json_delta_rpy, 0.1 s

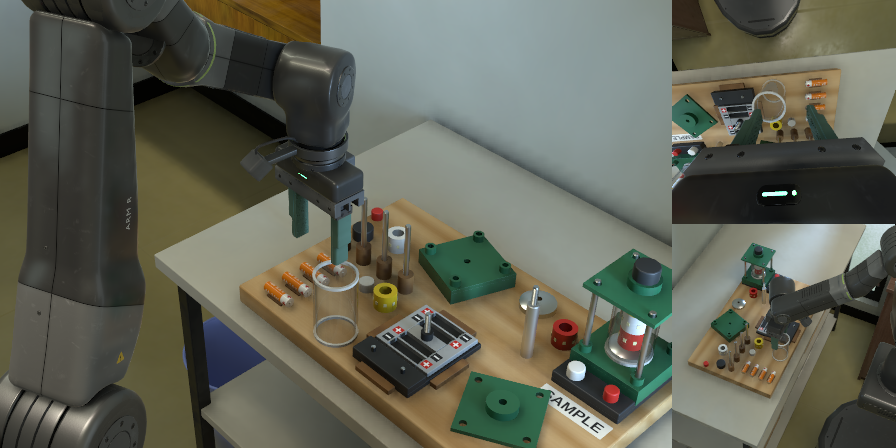R 475 117 169, 0 0 -100, 0 100 0, 64. Base. Camera -182 -663 946, 53 60 -59, 75 -66 0

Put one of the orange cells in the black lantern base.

{"arm": {"position": {"x": -2.1, "y": 15.0, "z": -3.2}}}
